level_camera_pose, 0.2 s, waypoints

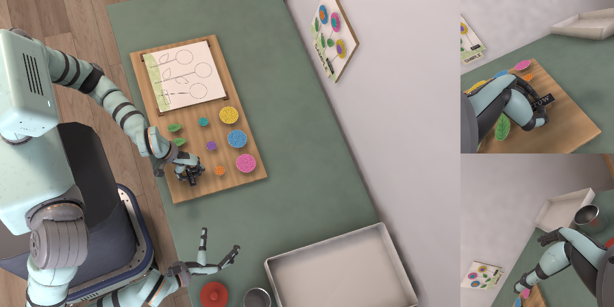R 92 1264 270, 41 -5 91, 85 38 -36, 81, tips 13 -10 103, 18 89 104, 3 90 105. L 16 1437 493, 14 91 -40, -95 0 -32, 6, tips 14 -25 90, 15 -51 92, 5 -37 59. Base. Camera 1465, 9 92 37, 100 -9 0
R523816317541495591585538464081t500500500i500500500m500500500 L504859373514591460405500468006t500500500i500500500m500500500 B500500500

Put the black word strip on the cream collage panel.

L504859373514591460405500468003t500498499i500502499m500500498
